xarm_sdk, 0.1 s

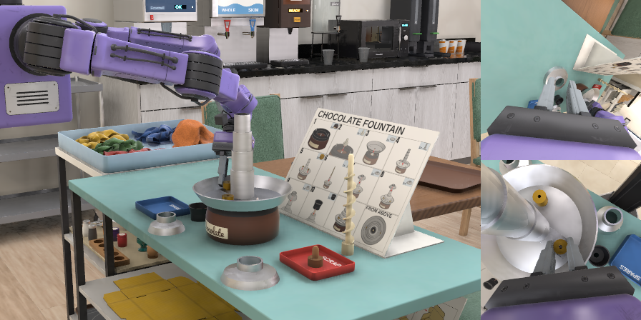R 498 -192 115, -36 -35 -87, -70 72 0, 26. L 684 111 229, 9 -53 -84, 15 -83 54, 26. Base. Camera -310 -1543 537, 51 83 -23, 85 -53 0
right.set_servo_cartesian([497.5, -192.0, 114.7, -179.9, -30.0, -135.9])
right.set_gripper_position(231)
left.set_servo_cartesian([683.9, 111.1, 229.3, 147.4, 0.3, 10.3])
left.set_gripper_position(233)
base.move(0.0, 0.0, 0.0)

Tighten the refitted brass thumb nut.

right.set_servo_cartesian([499.1, -193.2, 114.6, -180.0, -30.0, -143.0])
right.set_gripper_position(118)
left.set_servo_cartesian([684.2, 111.0, 228.9, 147.4, 0.3, 10.2])
base.move(0.1, 0.0, 0.0)
